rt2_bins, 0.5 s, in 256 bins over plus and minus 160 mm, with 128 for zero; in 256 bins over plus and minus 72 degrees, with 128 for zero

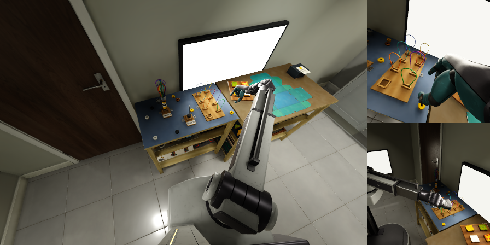R 669 -234 179, -3 32 -95, 98 20 4, 30, tips 15 13 122, 15 82 123, 6 36 87, -8 31 78, -18 32 70. Base. Camera 24 164 892, 55 -4 -84, -8 -100 0

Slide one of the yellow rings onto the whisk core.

0 126 102 38 130 131 133 173 128 128 128 128 128 128 128 128 128 128 128 128 128 128 128 128 128 128
